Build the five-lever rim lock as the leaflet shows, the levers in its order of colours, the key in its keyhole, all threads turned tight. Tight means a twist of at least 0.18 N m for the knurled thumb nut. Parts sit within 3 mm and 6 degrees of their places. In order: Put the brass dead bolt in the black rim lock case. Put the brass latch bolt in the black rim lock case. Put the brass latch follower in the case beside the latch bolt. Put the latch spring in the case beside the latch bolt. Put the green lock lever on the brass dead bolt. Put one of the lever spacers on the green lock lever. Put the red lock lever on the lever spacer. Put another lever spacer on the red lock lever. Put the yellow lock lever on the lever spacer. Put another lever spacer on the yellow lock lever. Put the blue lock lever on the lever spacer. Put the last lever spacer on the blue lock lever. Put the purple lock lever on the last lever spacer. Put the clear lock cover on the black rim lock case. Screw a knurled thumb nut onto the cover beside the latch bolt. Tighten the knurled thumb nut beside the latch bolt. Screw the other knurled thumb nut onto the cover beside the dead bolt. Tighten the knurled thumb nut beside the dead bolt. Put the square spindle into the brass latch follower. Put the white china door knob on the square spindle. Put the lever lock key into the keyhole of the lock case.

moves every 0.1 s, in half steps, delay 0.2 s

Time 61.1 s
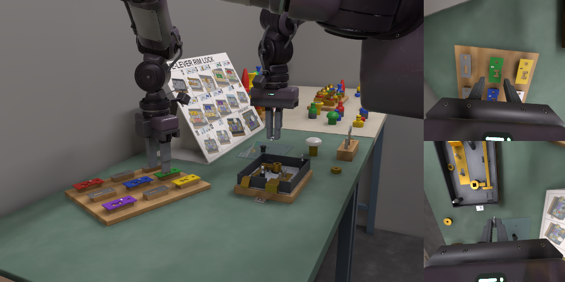C517 R537572488500600500412500547009e603474516 L469581465500600500566500425041e476479398

R493536470
R498536490
R504530497
R504516500
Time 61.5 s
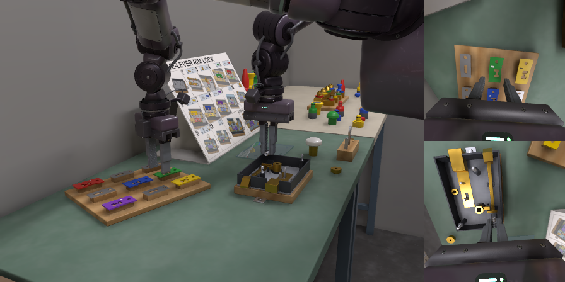C517 R533578477500600500412500547009e593477511 L469581465500600500566500425041e476479398

hold
hold
hold
hold
hold
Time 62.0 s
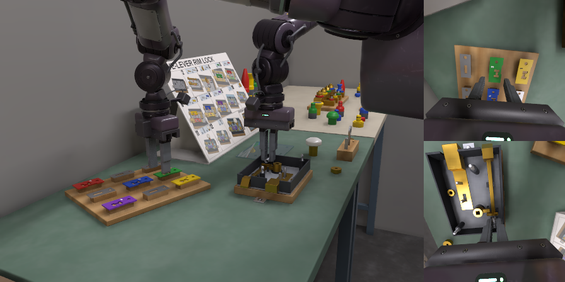C517 R534582477500600500412500547009e592480511 L468581465500600500566500425041e476479398

hold
R504498502
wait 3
R504502497
R502506496502502501500
R502508496
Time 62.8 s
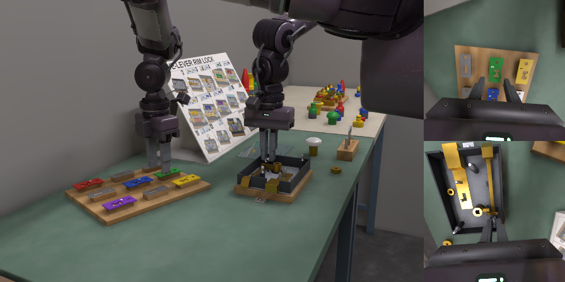C517 R534581478500600500412500547009e592480511 L469581465500600500566500425041e476479398

R503510499
R503510499
hold
hold
